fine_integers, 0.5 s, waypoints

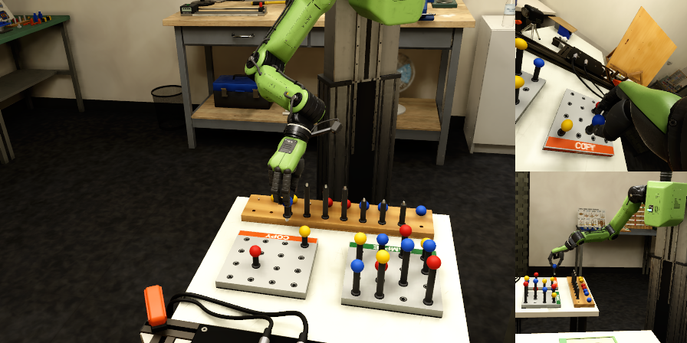R 447 -462 140, 11 -11 -99, 66 -73 15, 18, tips 14 31 124, 24 64 125, 6 64 125, -10 44 55. Camera 1395 -788 742, -85 23 -47, 28 96 -5
44743,-46204,13993,27982,10740,898,1762,1448,3144,12410,2447,6427,12546,597,6385,12463,-1017,4377,5546

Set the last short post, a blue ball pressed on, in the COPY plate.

43091,-51230,11387,28500,9260,709,284,1849,5544,11509,2247,5128,12146,597,5385,12063,-1016,4385,5549
